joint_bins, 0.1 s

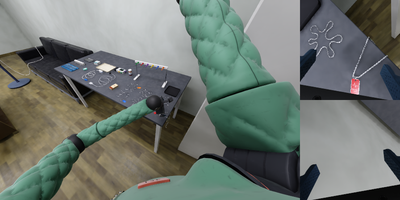R joints 116 6 70 26 101 91 146, 1029 -595 748, 47 -17 -87, 4 99 -17, 110. L joints 48 9 -75 115 -149 79 -21, 563 -296 74, 34 -52 -78, -83 23 -51, 110. Torso joints 689. Camera 142 -32 650, 66 -25 -71, -35 -94 0

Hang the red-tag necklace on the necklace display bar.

128 128 128 128 128 128 128 255 129 127 127 127 128 130 128 255 128
